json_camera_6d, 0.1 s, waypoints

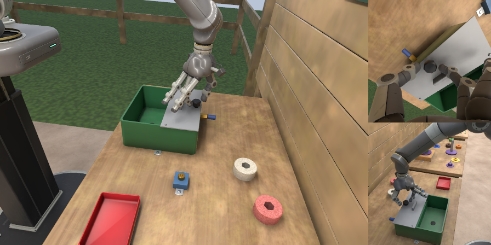R 49 -88 843, -7 81 58, -79 31 -52, 44, tips 0 -35 176, 30 124 157, 0 33 178, -30 123 159. Base. Camera 565, 6 -82 -58
{"arm": {"position": [0.049, -0.088, 0.843], "rotation": [0.604, 0.493, -0.626, -0.794, 0.308, -0.524], "gripper": 0.044, "thumb": [0.000, -0.035, 0.176], "index": [0.030, 0.124, 0.157], "middle": [0.000, 0.033, 0.178], "ring": [-0.030, 0.123, 0.159]}, "base": [0.000, 0.000, 0.000]}

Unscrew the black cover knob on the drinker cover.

{"arm": {"position": [0.048, -0.086, 0.845], "rotation": [-0.034, 0.578, -0.816, -0.997, -0.071, -0.008], "gripper": 0.031, "thumb": [0.000, -0.029, 0.175], "index": [0.030, 0.125, 0.158], "middle": [0.000, 0.027, 0.178], "ring": [-0.030, 0.124, 0.158]}, "base": [-0.001, 0.000, 0.000]}
